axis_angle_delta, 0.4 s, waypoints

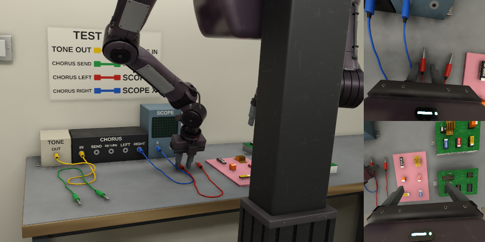R 371 -260 181, 24 1 -97, 0 -100 0, 110. L 461 6 16, 37 1 -93, 3 -100 1, 30. Base. Camera -706 473 440, 91 -36 -21, -36 -93 4

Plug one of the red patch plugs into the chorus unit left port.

right position: 0.0 0.0 0.0
left position: 0.0 0.0 0.0; gripper: 0.0
base: 0.0 0.0 0.0
